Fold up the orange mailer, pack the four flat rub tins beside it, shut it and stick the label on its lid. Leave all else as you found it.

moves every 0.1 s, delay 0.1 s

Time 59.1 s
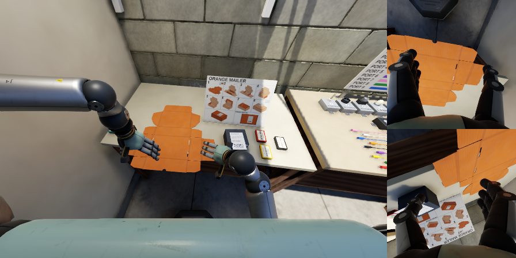C553 R528643330482579559407467516110t500435645i523563647m500563647r477563647e559637219 L443629319500600500400500499126t500576645i523426647m500426647r477426647e379530294 E500552

hold
hold
hold
Lt500501499i500499499m500499499r500499499
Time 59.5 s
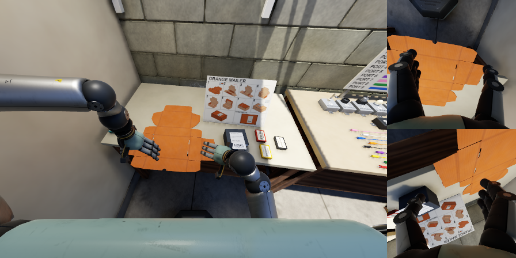C552 R528643330482579559407467515110t500435645i523563647m500563647r477563647e560637220 L443629319500600500400500499126t500576645i523426647m500426647r477426647e379530294 E500552

Lt500508495i500492496m500492496r500492496
Lt500517489i500482490m500482490r500482490
Lt500523483i500477486m500477486r500477486
Lt500521483i500479485m500479485r500479485
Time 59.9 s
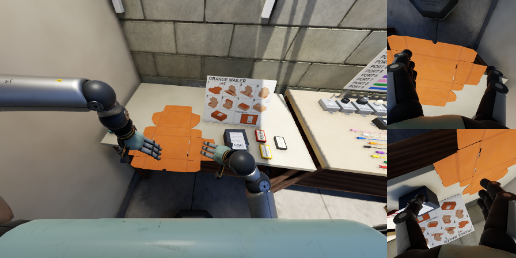C552 R528643330482579559407466515110t500435645i523563647m500563647r477563647e560637220 L443629319500600500400500499126t500585639i523415641m500415641r477415641e379530294 E500552

hold
Lt500508493
Li500497498m500497498r500497498
hold
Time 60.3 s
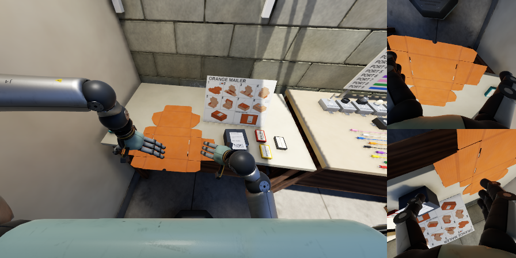C552 R528643330482579559407467515110t500435645i523563647m500563647r477563647e560637220 L443629319500600500400500499126t500601626i523400630m500400630r477400630e379530294 E500552

R497498502501500500500t500504500i500497500m500497500r500497500 L501501501502501500500
R492498506503502499500t500507500i500494500m500493500r500493500e558502534 L502505506505503498500
R489499509504504498500t500510500i500491500m500490500r500490500e583496558 L503509511507505497500
R491501510504504498500t500510500i500489500m500489500r500489500e572486565 L503511513508506498500
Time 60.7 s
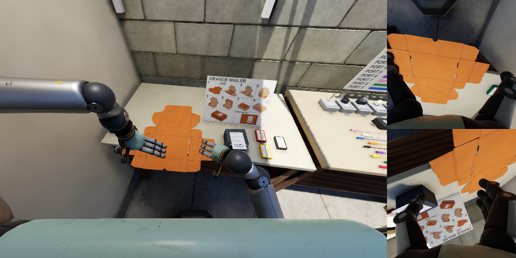C552 R526642333484577562407467517101t500439645i523559647m500558647r477559647e572638227 L443631321502600505400502503126t500602625i523397628m500397628r477397628e379531294 E500552

R490501510504504499500t500508500i500488500m500489500r500489500e549481562 L502511512509506498500
R489502510504504498500t500506500i500488500m500488500r500489500e531480557 L502511511509506497500
R488501509504503498500t500506500i500488500m500488500r500488500e517482551 L501511510508506496500
R486501513505504498500t500507500i500488500m500488500r500488500e504482553 L502514514510508496500
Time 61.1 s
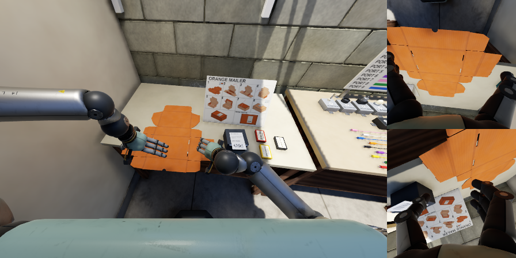C553 R521642337491573567407469521080t500448645i523545647m500545646r477546647e596630255 L444636327507598516401505512126t500602625i523397628m500397628r477397628e376535292 E500552

R480501520507507498500t500508500i500488500m500488500r500488500e492479563 L504520522516511494500
R476501526509508497500t500509500i500488500m500488500r500488500e482477565 L505525529519514493500
R478502531506505501500t500510500i500495500m500495500r500495500e486474554 L503529531520514493500
R484504538500499510500t500510500i500495500m500495500r500495500 L503533532520514493500
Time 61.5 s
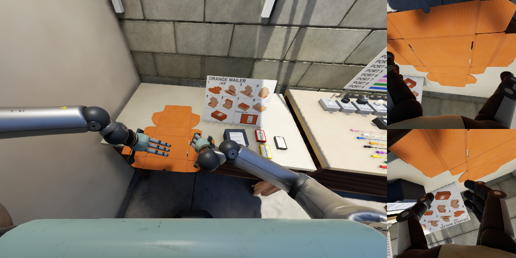C553 R512643347500565576408470526058t500456645i523532647m500531647r477532647e594620282 L447646338521591536406509532126t500602625i523397628m500397628r477397628e370545287 E500552

R495507541494493518500t500510500r500497500e533445537 L503534531517511494500e493537488
R507509539489488522500i500499500m500499500r500499500e548447516 L504532527512508496500
R512508536488485525500t500506499i500496499m500496499r500496499 L505530521507505497500
R511507535488483526500t500501500i500499500m500499500r500498500 L504528517504502498500
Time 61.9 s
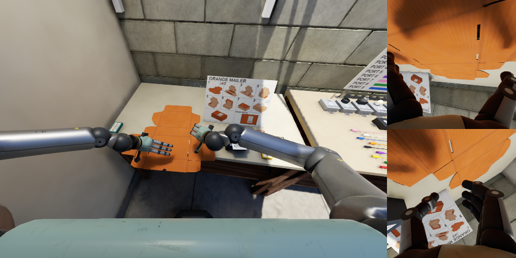C553 R510647365475569567416450521046t500465645i523529647m500529647r477530647e604600297 L449661351533580549412508547126t500602625i523397628m500397628r477397628e368559283 E500552

R510506535488483526500t500503500r500499500 L502521512502501499500
R509506535487483526500t500504500i500498500m500499500r500499500 L501509505
R509507533488484525500t500511498i500494499m500495499r500495499
R508506529490487522500t500502500i500501500m500501500r500501500
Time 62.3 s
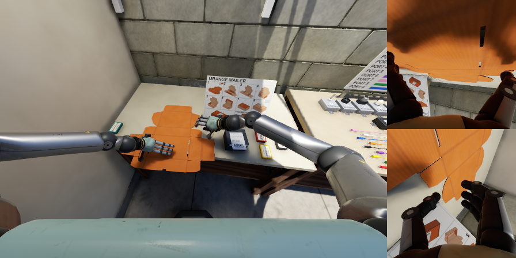C553 R513650380436563543436425514041t500469645i523527647m500527646r477528646e612594294 L449668356535579551413508548126t500602625i523397628m500397628r477397628e371564287 E500552

R507506526491488520500i500502500r500501500
R505503515494492513500m500503501
R502500504
hold
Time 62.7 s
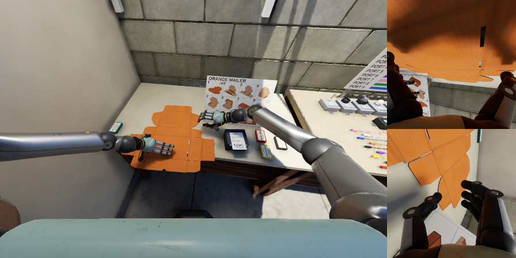C553 R515653389417550526453413516039t500471645i523527646m500528647r477527646e603594301 L449668355535579551413508548126t500602625i523397628m500397628r477397628e371564286 E500552

hold
hold
hold
L500500500
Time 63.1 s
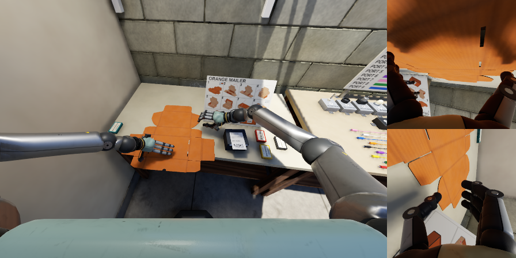C553 R515652389417550526453413515040t500471645i523528646m500528647r477528646e603594302 L449668356535579551413508548126t500602625i523397628m500397628r477397628e371564287 E500552

L499500500
hold
hold
hold
L500500500
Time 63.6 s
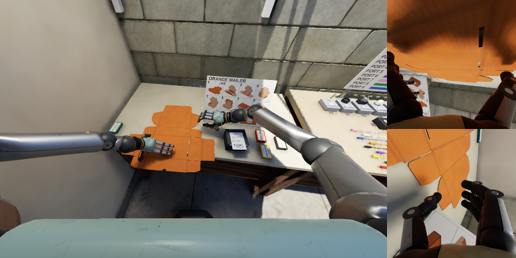C553 R514652389417550526452413515040t500471645i523528646m500528647r477528646e603594302 L449668356535579551413508548126t500602625i523397628m500397628r477397628e371564287 E500552

L500502500
L500504500
L500505501
L500504501
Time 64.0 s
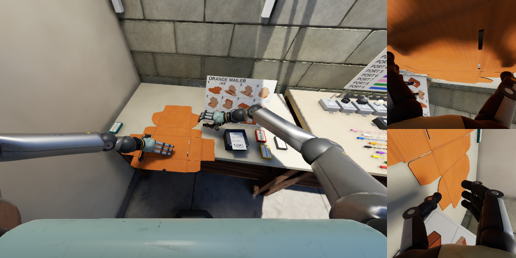C553 R515652389417550526452413516040t500471645i523528646m500528647r477528646e603594302 L448670356535579551413508548126t500602625i523397628m500397628r477397628e371565287 E500552

L500504500
L500504499
L500504498
L500504499
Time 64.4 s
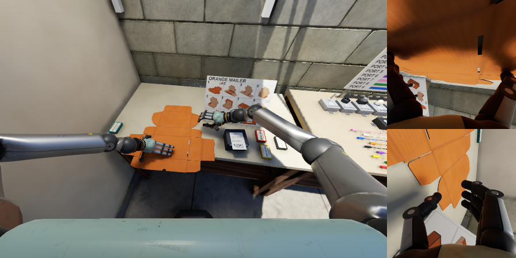C553 R515652389417550526452413515040t500471645i523528646m500528647r477528646e603594302 L448672357535579551413508548126t500602625i523397628m500397628r477397628e372566288 E500552

L500505499
L500499499
hold
hold
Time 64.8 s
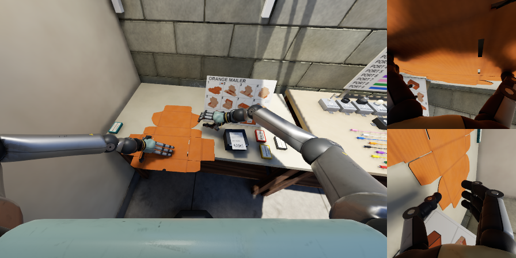C553 R514652389417550526453413516040t500471645i523528646m500528647r477528646e603594302 L448672357535579551413507548126t500603625i523397628m500397628r477397628e372567288 E500552

hold
hold
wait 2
L500503499502500500500
L500506499504500500500
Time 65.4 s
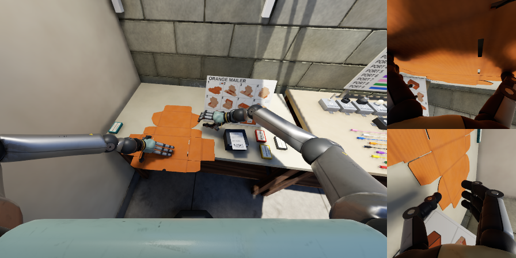C553 R514652389417550526452413515040t500471645i523528646m500528647r477528646e603594302 L448672357535579551413508548126t500603625i523397628m500397628r477397628e372567288 E500552

L500505498506500499500
L500504497508500499500i500502502
L500503497510500500500i500503502
L500503497512500501500i500504503
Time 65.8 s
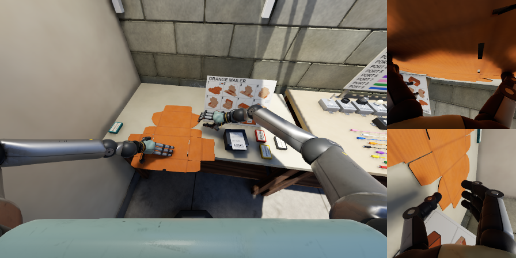C552 R515652389417550526452413515040t500471645i523528646m500528647r477528646e603594302 L448673357537574557413506548126t500603625i523395627m500397628r477397628e371569286 E500552

L500503497512500501500
L499504497511500501500i500504503
L499504498510500501500i500504503
L499505498509500502500
